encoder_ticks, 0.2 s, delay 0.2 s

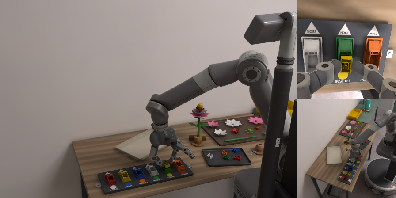R joints -85 22 -25 106 -18 70 123, 306 420 59, 8 -15 -99, 15 -98 16, 17, tips 0 -22 176, 30 113 166, 0 19 178, -30 114 166. Torso joints 577. Camera -927 744 845, 91 -18 -36, -20 -98 0
1081,2298,1763,3253,1841,2839,3442,17,0,-22,176,30,113,166,0,19,178,-30,114,166,577

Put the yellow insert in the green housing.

1082,2304,1765,3254,1846,2831,3446,2,0,-19,175,30,113,166,0,16,177,-30,114,166,577
